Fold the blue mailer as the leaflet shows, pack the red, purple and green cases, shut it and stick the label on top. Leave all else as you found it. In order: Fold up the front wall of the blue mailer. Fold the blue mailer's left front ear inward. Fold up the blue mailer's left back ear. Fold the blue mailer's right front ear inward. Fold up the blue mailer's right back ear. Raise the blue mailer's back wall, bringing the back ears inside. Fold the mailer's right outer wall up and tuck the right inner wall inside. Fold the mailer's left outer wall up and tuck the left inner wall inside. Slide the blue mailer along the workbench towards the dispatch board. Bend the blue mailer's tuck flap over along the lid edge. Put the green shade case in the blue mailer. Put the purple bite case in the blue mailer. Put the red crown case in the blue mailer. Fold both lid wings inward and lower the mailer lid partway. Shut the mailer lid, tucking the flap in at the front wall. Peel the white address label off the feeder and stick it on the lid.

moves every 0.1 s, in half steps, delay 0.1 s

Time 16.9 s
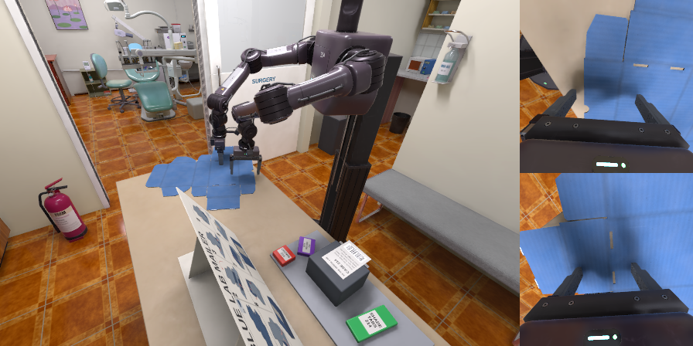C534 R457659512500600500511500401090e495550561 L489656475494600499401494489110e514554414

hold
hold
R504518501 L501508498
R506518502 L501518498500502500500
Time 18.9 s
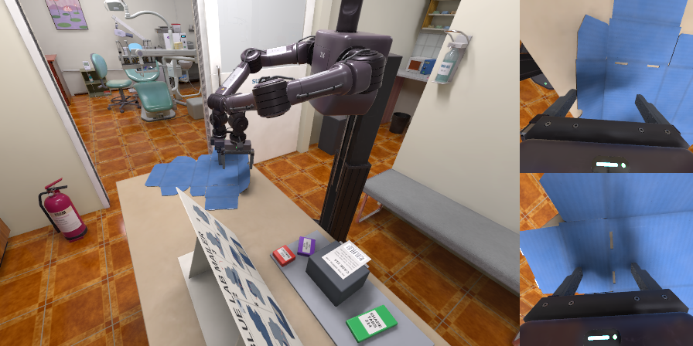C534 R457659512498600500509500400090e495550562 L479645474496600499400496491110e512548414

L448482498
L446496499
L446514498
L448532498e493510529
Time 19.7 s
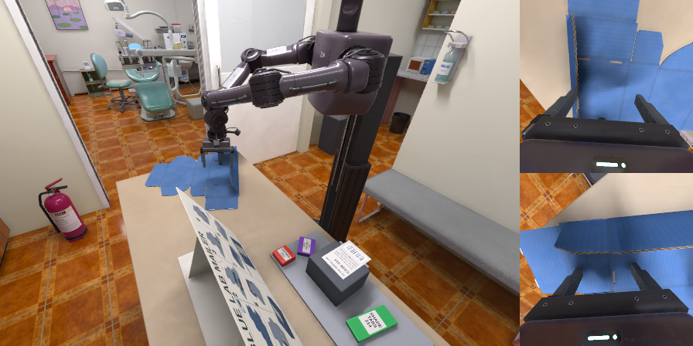C534 R457659511499600500510500400090e495550562 L458645472498600500401498490108e509547424

L498564499
L494548500
L498546499
L503538499
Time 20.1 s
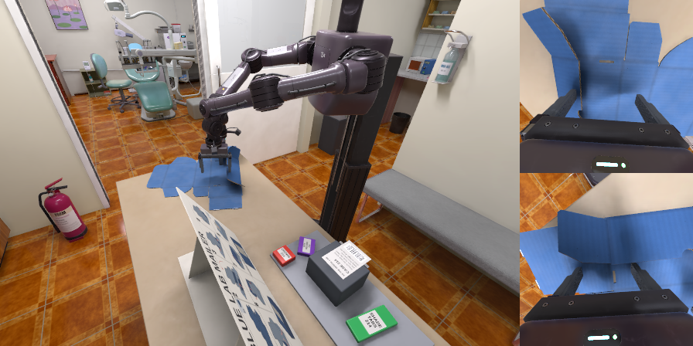C534 R457659511498600500510500401090e495550562 L457652472499600500400499490110e509551430

L511510499
L525480502
L543456503
L557444506
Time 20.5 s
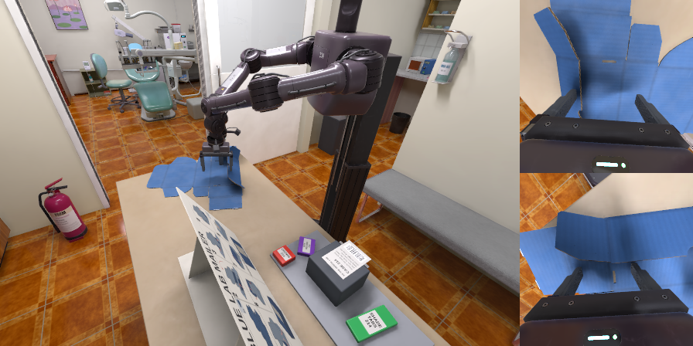C534 R457659511499600500510500401090e495550562 L461647472496600499401496490110e510549423

L560444502501496504500e510470449
L558450497501490503480e510472457
L547470490500480500500
L533490483501470498500e507492477
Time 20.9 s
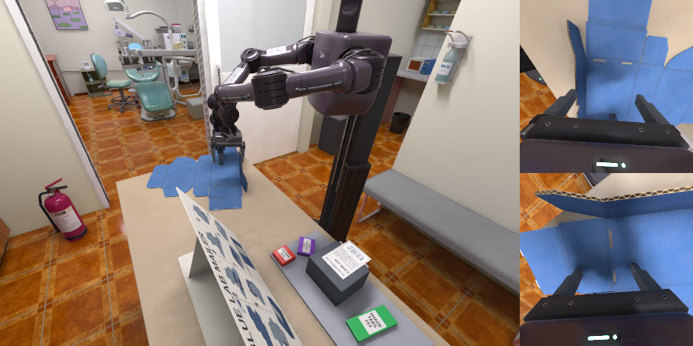C534 R457659511499600500510500401090e495550562 L473637472494600499402494481110e512544413

L524500478501464498500e506486481
L520500477501464498500
L522500478503464499500
L522502478503464499500
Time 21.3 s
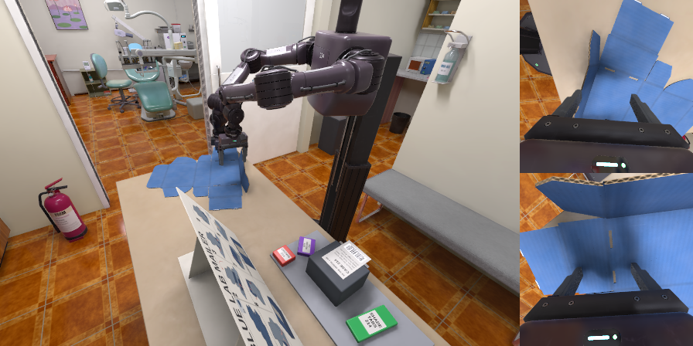C534 R457659511499600500510500401090e495550562 L477637467495600499409495458090e514542409

L520502477501464498500e511498478
L520502477501464498500e507484483
L522500478500466500500e507488483
L522502478500466500500
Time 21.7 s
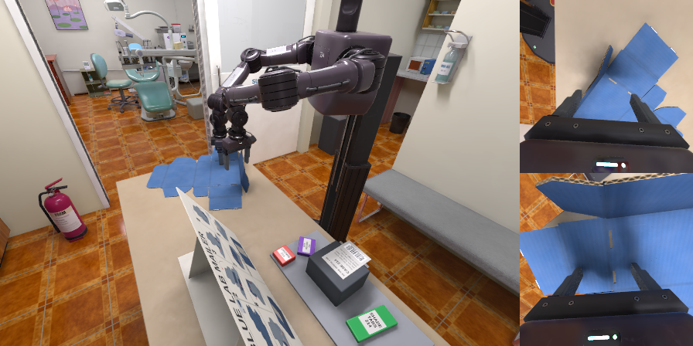C534 R457659511499600500510500401090e495550562 L483637461496600498427496432090e517541402

L519500479503464499500
L520500477501464498500
L522500478501464498500
L521502479501464498500
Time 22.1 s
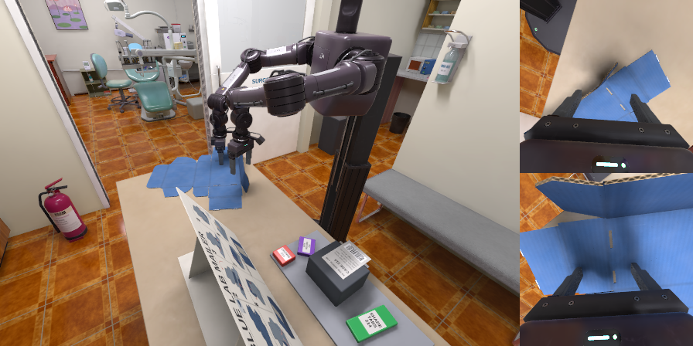C534 R457659511499600500510500401090e495550562 L487637456498600499448498414090e521543397

L519502479501466498500e512492483
L520502477500466500500e512482481
L521500479502464501500e514492481
L521500479503464499500
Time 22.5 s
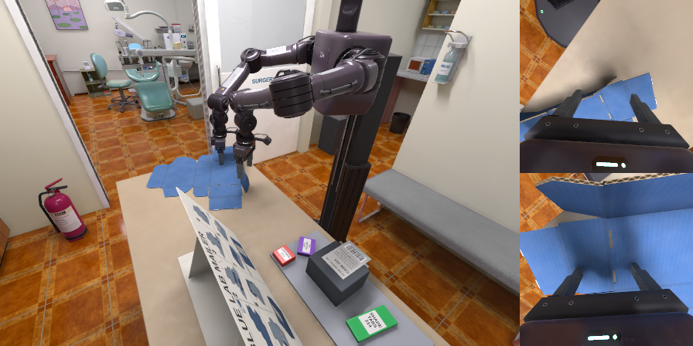C534 R457659511499600500510500401090e495550562 L492638451498600499474499403090e524541392

L520500477501464498500
L522502478501464498500
L521502479501466498500
L519500481500468500500
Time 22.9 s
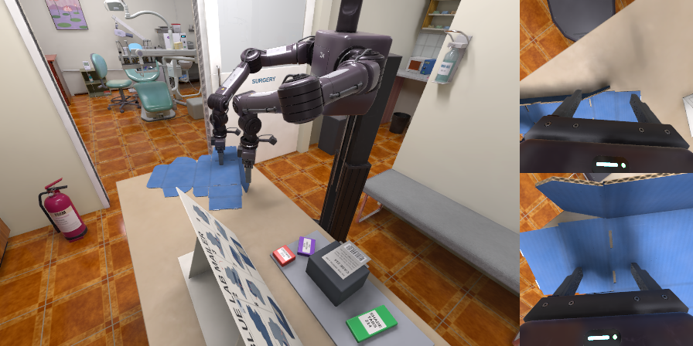C534 R457659511499600500510500401090e495550562 L497638446500600500501500400090e529543387

L510500488500480500500
L503500497
hold
L501500503500500500500
L501506503
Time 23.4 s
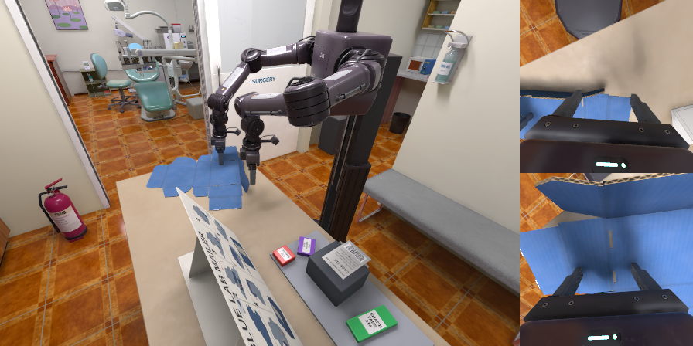C534 R457659511499600500510500401090e495550562 L498638445500600500510500401090e531543385

L503534503
L505566504500498500500e492528512
L506580506e491536516
L505576504500498500500e493538517
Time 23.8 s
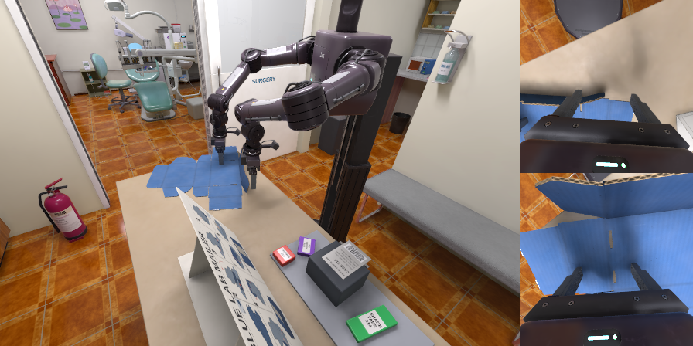C534 R457659511499600500510500401090e495550562 L499648445500600500511500401090e530549387

L497548484e504522501
L484518464e509500490
L467502458
L449498461
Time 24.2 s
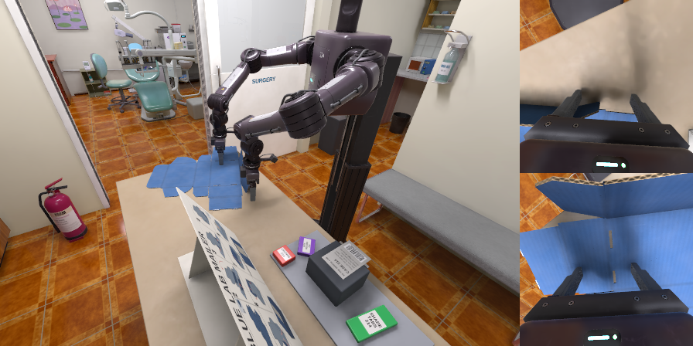C534 R457659511499600500510500401090e495550562 L496657440500600500512500401090e531550386

L439498481
L436500503
L440498525
L449498542
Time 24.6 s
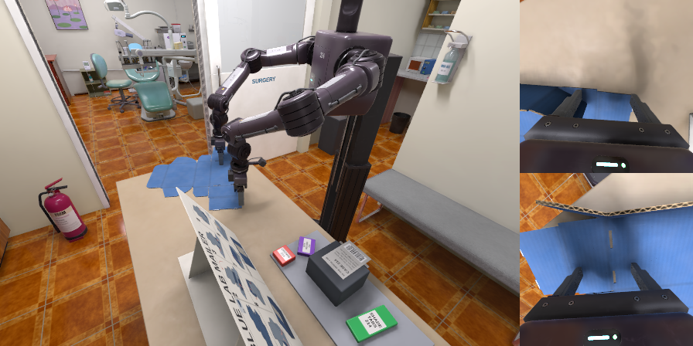C534 R457659511499600500510500400090e495550562 L483657437500600500512500401090e526551392

L465498556e462504553
L483498562e467506550
L500498559e477508539
L517500554e485506529
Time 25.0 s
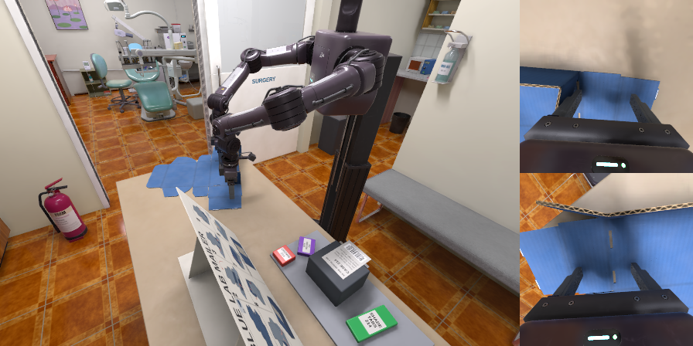C534 R457659511499600500510500400090e495550562 L477657449500600500512500401090e519552401

L523500541e493506517
L524500529
L516500516
L503498503
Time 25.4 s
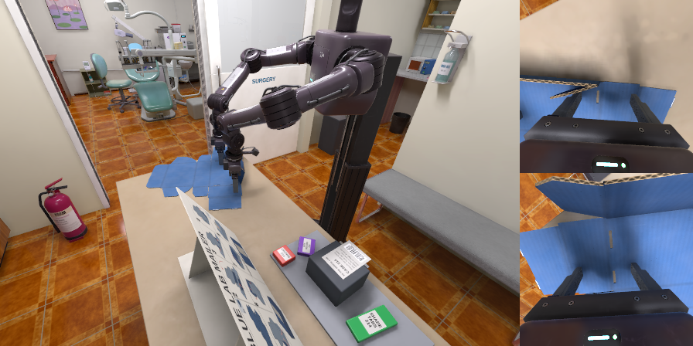C534 R457659511499600500510500400090e495550562 L481657457500600500512500401090e518553403

L480490485499500502500
L457480472499500504500
L433480479499500510500
L413482489498500518500
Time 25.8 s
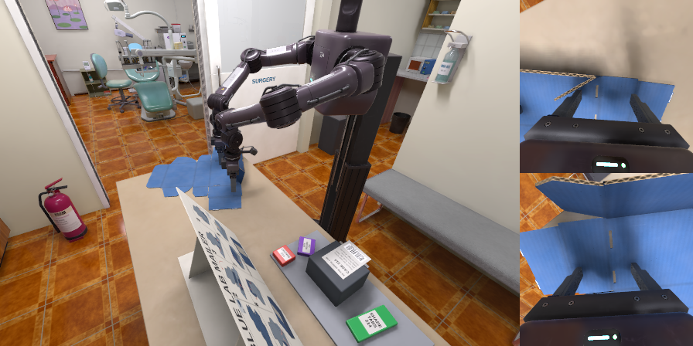C534 R457659511499600500510500400090e495550562 L474654453497600499512500401090e518551403

L406486487502500521500e488492517
L404490478507500519480e493492510
L407492470507500519500e495500509
L415492469507498517500e498504508
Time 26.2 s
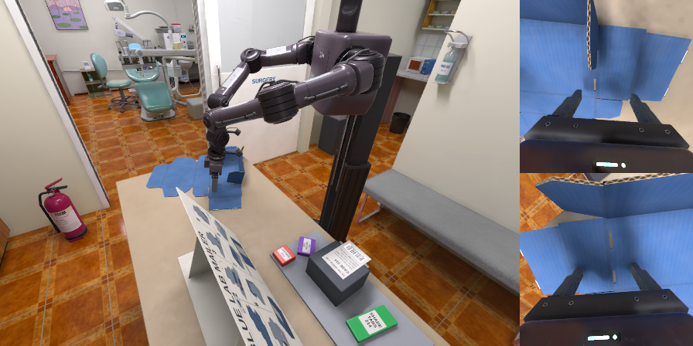C534 R457659511499600500510500400090e495550562 L456652449485599501512503401090e517550405

L449496482505498510500
L483498495501500504500
hold
hold
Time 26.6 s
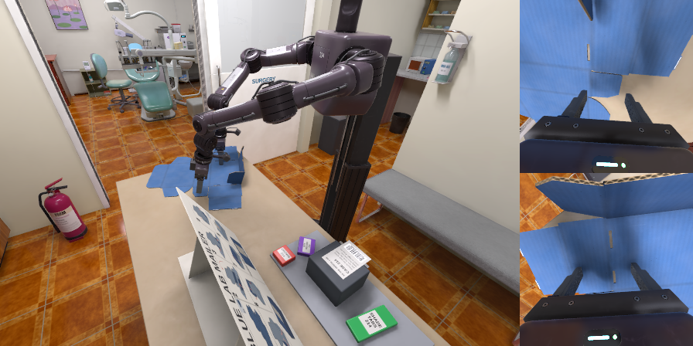C534 R457659511499600500510500400090e495550562 L444651445477597504512507401070e516550406

hold
L502500501
hold
L504500501
L504502501
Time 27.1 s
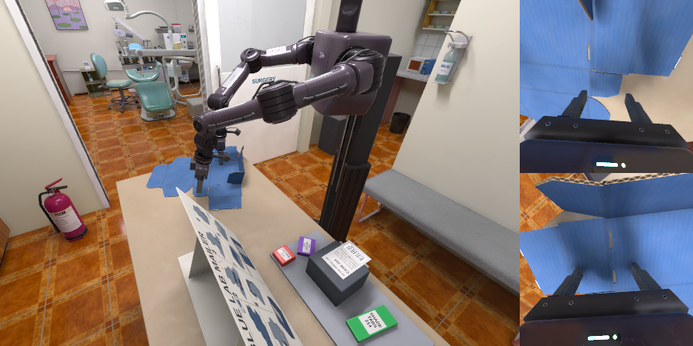C534 R457659511499600500510500400090e495550562 L444651445476597504512507401070e516550406

hold
L501500503
hold
hold
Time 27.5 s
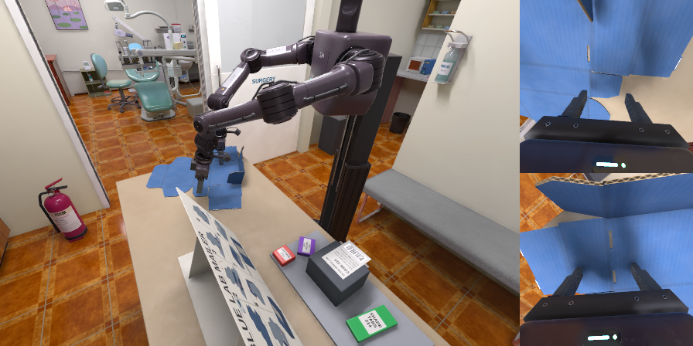C534 R457659511499600500510500400090e495550562 L444651445476597504512507401070e516550406

R510518503 L502522501
L499542502
R510518501 L499540502500502500500
L499522502
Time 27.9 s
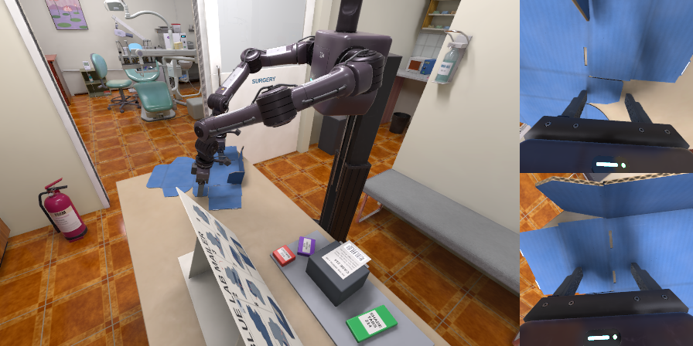C534 R457659511499600500510500400090e495550562 L444658445476597504512507401070e516554408

L503510505
L500504513
L500504519
L499502523
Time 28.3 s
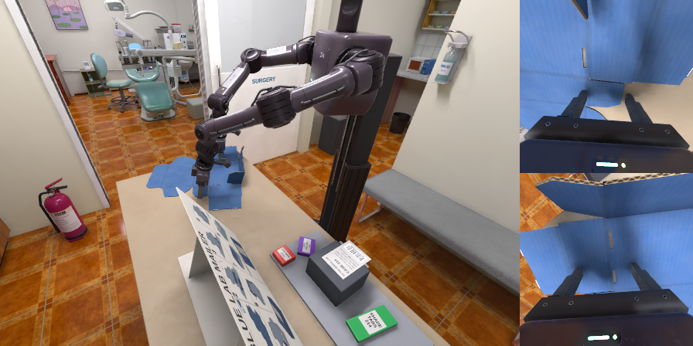C534 R457659511499600500510500400090e495550562 L444659446476597503512506401071e516555410

L500494521
L500484519
L500472521
L501464523
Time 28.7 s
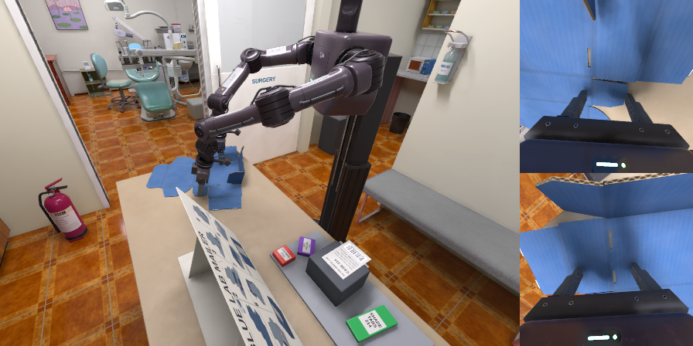C534 R457659512499600500510500400090e495550563 L443656447476597502512505401071e515554410

L501460530e492478504
L499460535
L499464544
L498468552
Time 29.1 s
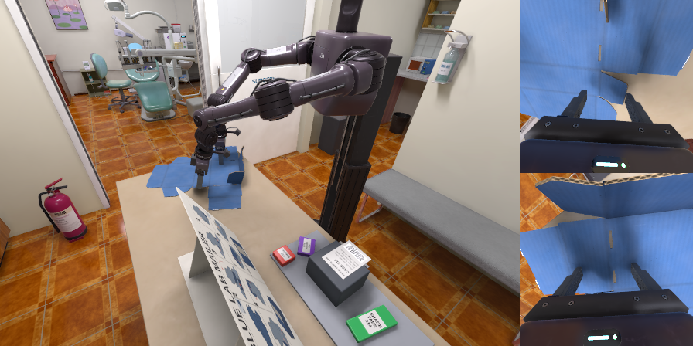C534 R457659512499600500510500400090e495550562 L443647452476597502512505401071e514549411

L498478558
L498490560
L497512556
L498534552
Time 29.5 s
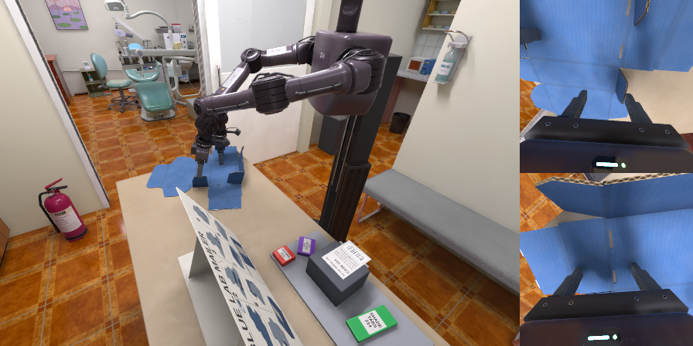C534 R457659512498600500510500400090e495550562 L442643463476597502512505401070e511548418

L498552546
L499564535
L501568515
R510518503 L503562497
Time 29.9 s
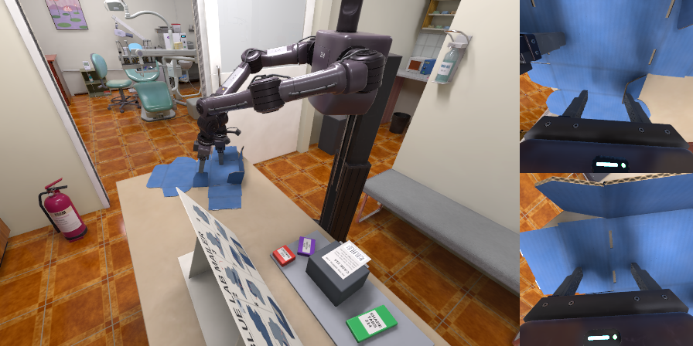C534 R457659512499600500510500400090e495550562 L441652473477597503512505401070e510554428

L499536510
L501526509e500512525
L503516505
L503510503
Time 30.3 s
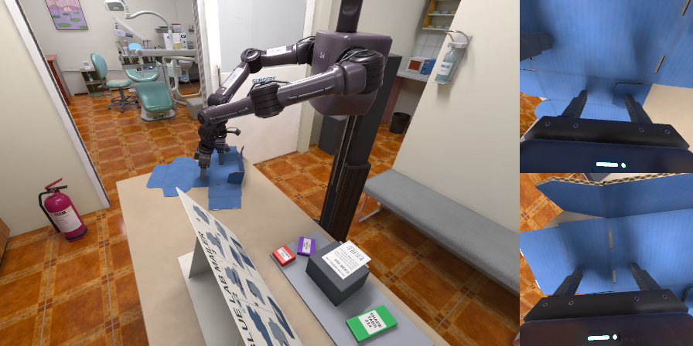C534 R457659512499600500510500400090e495550562 L440657474476597503512506401070e510557432

L504488495
L507466485
L515466461499498504500
L526482439493500508520
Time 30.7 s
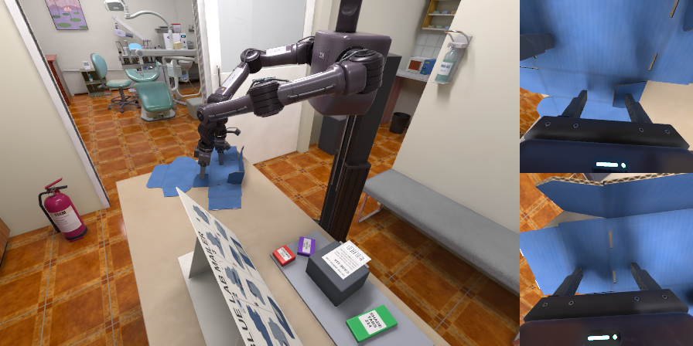C534 R457659512499600500510500400090e495550562 L442652470475597502512506401070e511553424

L534496433491500510500
L538500441490500512540e517488440
L549506471493500510500e517494453
L562512503498500508500e514504469
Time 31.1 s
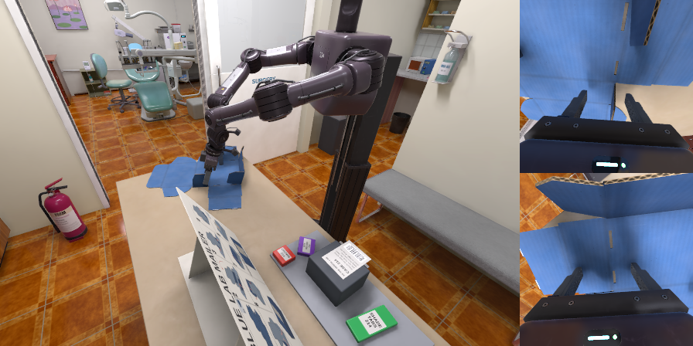C534 R457659512499600500510500400090e495550562 L451652458467594496512500401081e515551410

L567516519499500508500e510508480
L564518523499500508500
L543524516
L517530505
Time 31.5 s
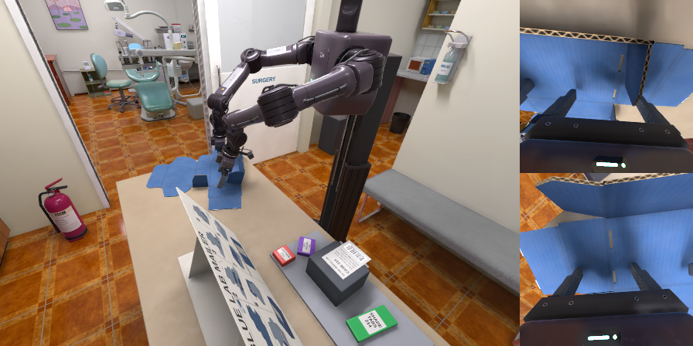C534 R457659512499600500510500400090e495550562 L464656463462593496512500401110e517554406

L504534501
L500532500500500500500
L500532500
hold
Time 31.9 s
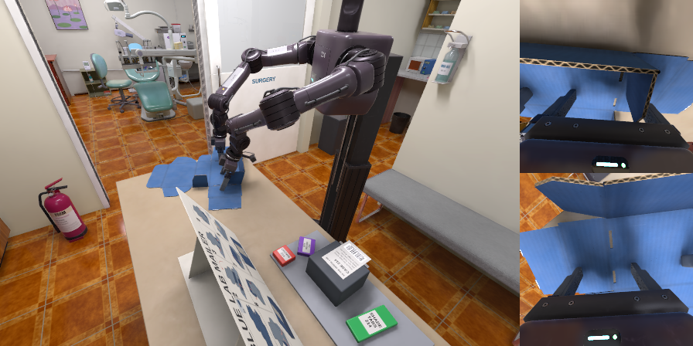C534 R457659512498600500510500400090e495550562 L464659463461592495512500401110e517556407

hold
R515474500
R518430502
R510400503500498500500e500438534
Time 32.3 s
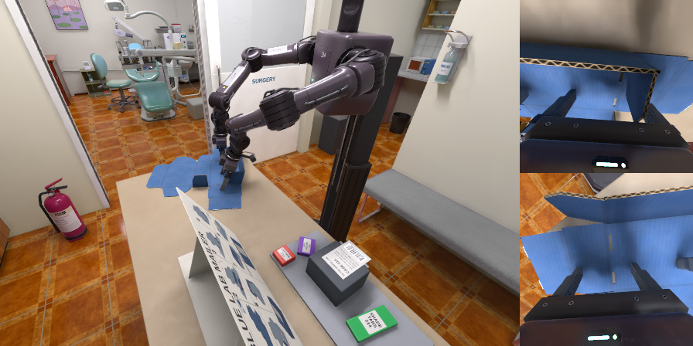C534 R459655512499600500510500401090e495549563 L464659463462592496512500401110e517556407

R515402505
R533428515501498498500
R552458529
R569482541
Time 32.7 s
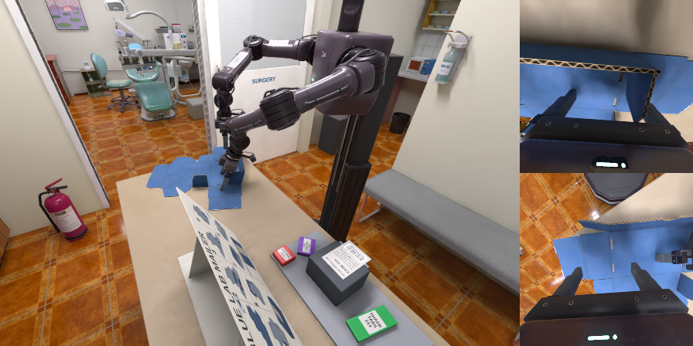C534 R467636515499600500512500401090e497537575 L464659463462592496512500401110e517556407

R581498549e530494570 L500532500
R585508550e532498565
R580514546e532504558
R557534531e521514538
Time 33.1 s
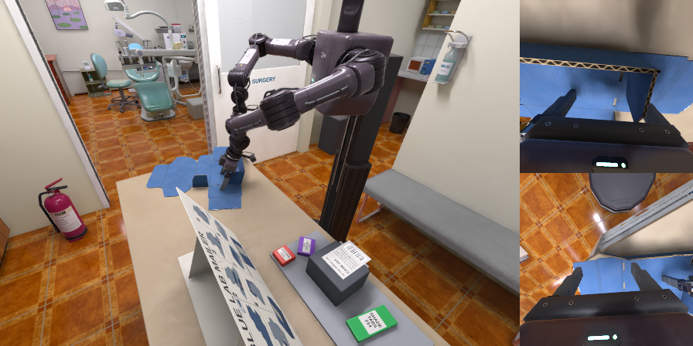C534 R485637526499600500512500401090e504537590 L464659463462592496512500401110e517556407

R532558517e507528511
R510574507e497536491
R499578504e494538486
R490562512e498526493
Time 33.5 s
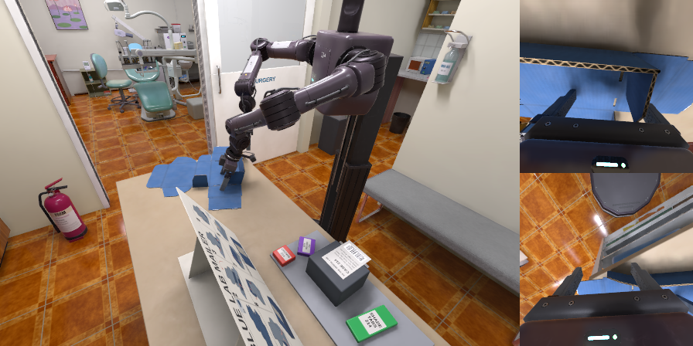C534 R490651529500600500512500401090e504544590 L464659463462592496512500401110e517556407

R481542526
R462520532
R446506531
R434498517
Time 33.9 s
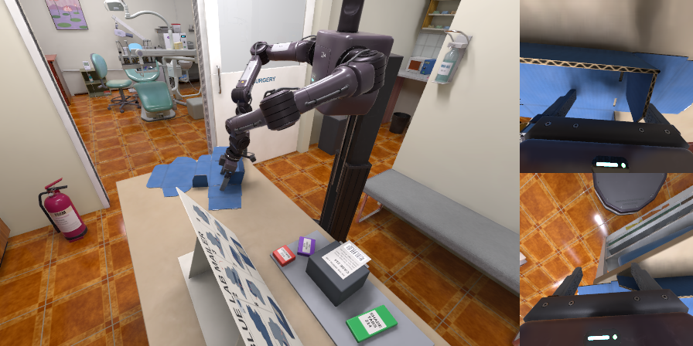C534 R482657535500600500512500401090e505545591 L464659463462592496512500401110e517556407

R430498497
R438500472
R451500451e470502442
R471500438
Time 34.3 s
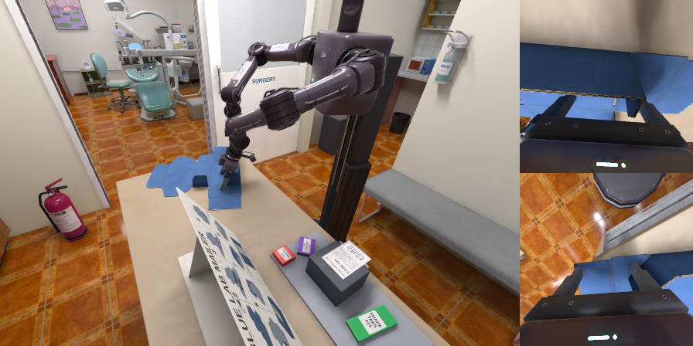C534 R469657530500600500512500401090e500546582 L464659463462592495512500401110e517556407

R490500434
R509500440
R523500448
R530502464
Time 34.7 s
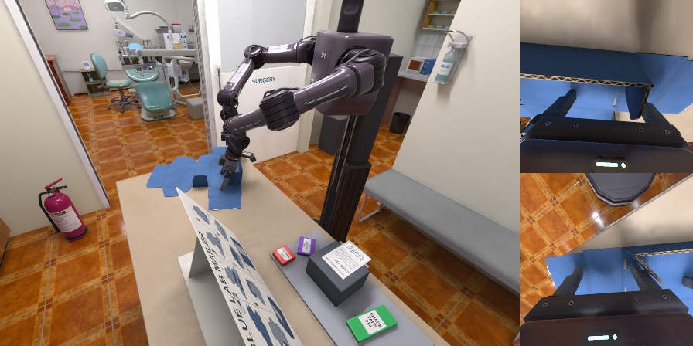C534 R471657517500600500512500401090e497548573 L464659463462592495512500401110e517556407

R528502477
R516502488
R501500498
R476490509
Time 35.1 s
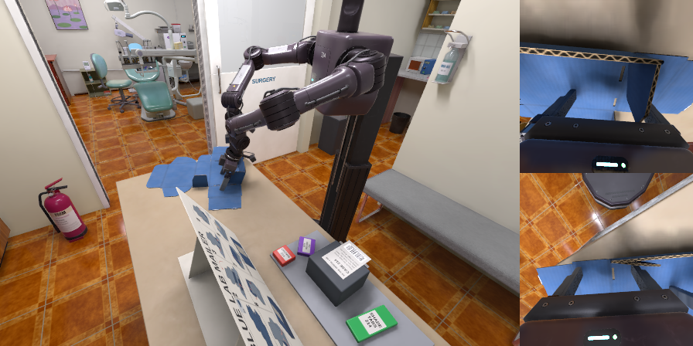C534 R475657514500600500512500401090e497549572 L464659463462592495512500401110e517556407

R448482517499500504500e497482501
R426482508498500512500e494480492
R410486492496500518500
R404490492494500519500
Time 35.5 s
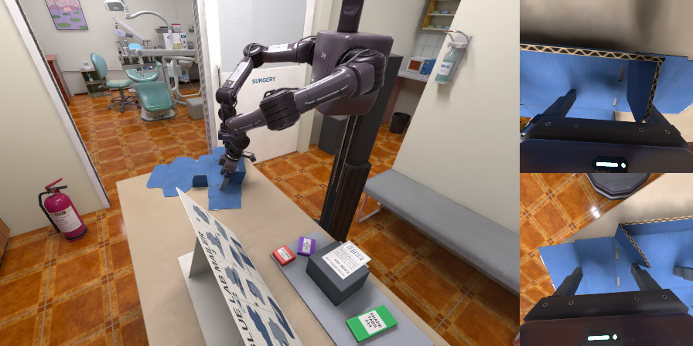C534 R460653514492600498512499401090e496546571 L464659463462592495512500401110e517556407

R401492502492500518480
R400494510491500516500e500502494
R406496512489500513500e497502489
R443498507493500508500
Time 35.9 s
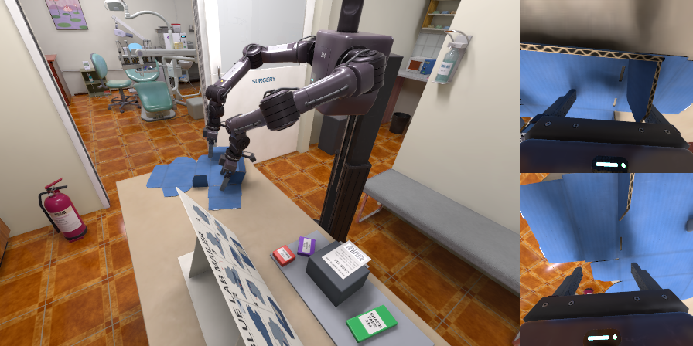C534 R438651515480598491512494401076e496546568 L464659463462592495512500401110e517556407

R482500503
hold
hold
hold
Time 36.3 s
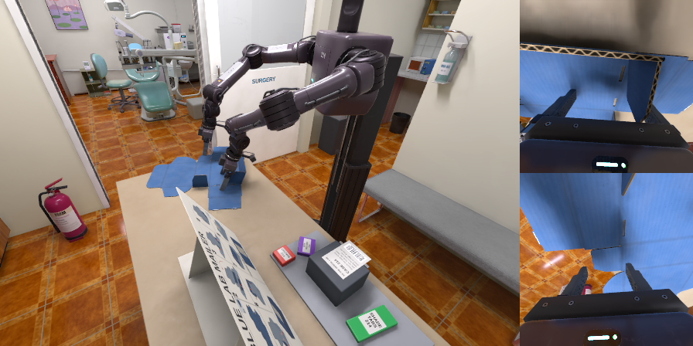C534 R436651516478597490512493401070e496546568 L464659463462592495512500401110e517556407

R497502501
R497506501
R494526500 L503532499
R492546499 L504532499
R496542499 L506532500
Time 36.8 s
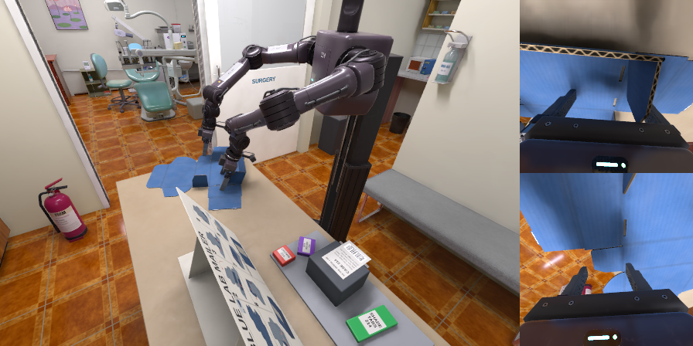C534 R435655516478597491512493401070e496550566 L464659463462592495512500401110e517556407

R499524497
R500510494
R502502488
R500500485
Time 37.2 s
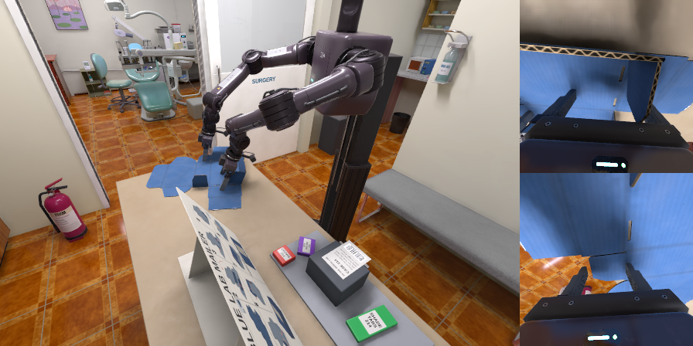C534 R435659515479597491512493401070e496552565 L464659463461592495512500401110e517556407

R500500487
R500492487
R500482485 L508532501
R501472484
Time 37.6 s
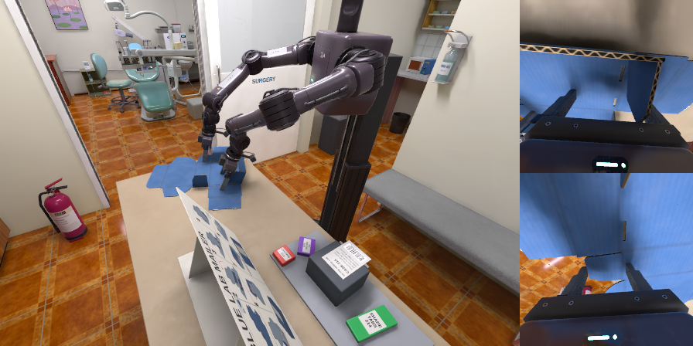C534 R435659514478597491512494401071e496552563 L464659463461592495512500401110e517556407

R502466480
R502464473e497476497
R504462468
R505464458
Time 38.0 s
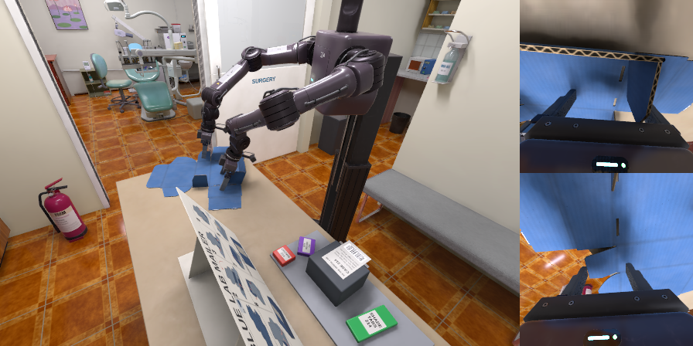C534 R435651511478597492512495401071e495546564 L464659463461592495512500401110e517556407

R505472451
R507482446
R507494446
R505508451
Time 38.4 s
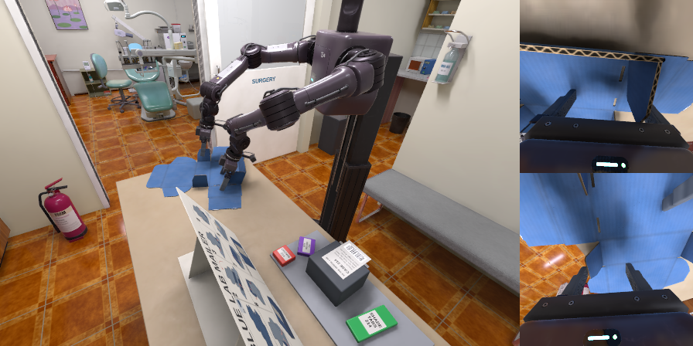C534 R437645501478597491512494401070e494545558 L464659463461592495512500401110e517556407

R503524457
R505534458
R504534459
R503536470e505520458
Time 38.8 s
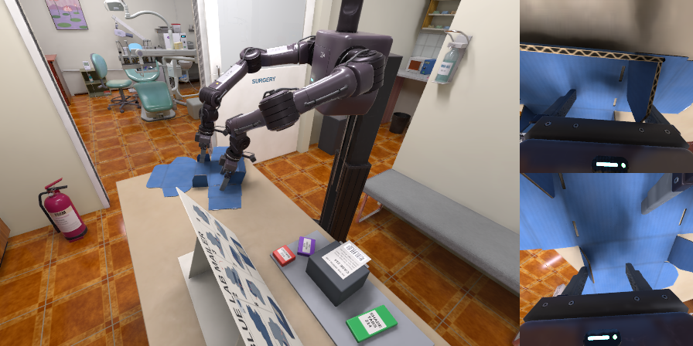C534 R438649492479597491512493401070e494549551 L464659463461592495512500401110e517556407

R502536480
R499534489
R500530494
R499518497
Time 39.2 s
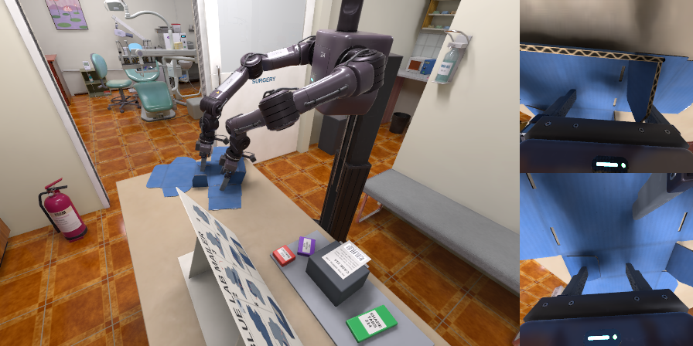C534 R438657487479597491512494401070e496554543 L464659463461592495512500401110e517556407

R500512500
R498494506
R496472513
R484458524499500504500
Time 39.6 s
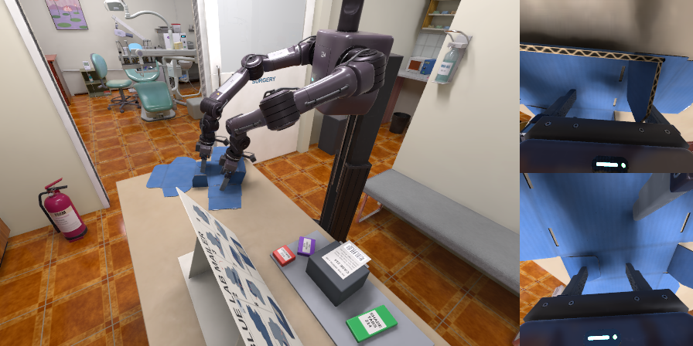C534 R438656488479597491512494401070e495552545 L464659463461592495512500401110e517556407

R474460529503500505500
R458472527505500506500
R446486525506500506500
R449498522506500506500
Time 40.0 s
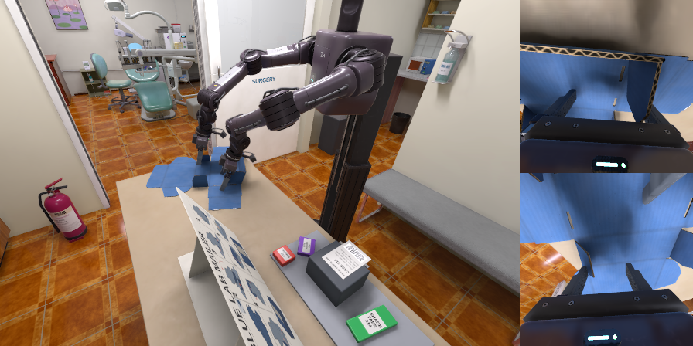C534 R432649493475597493512496401070e494549547 L464659463461592495512500401110e517556407

R458504520505500504460
R476506524502500501460
R491506529500500500460
R497508530500500500460e499496516
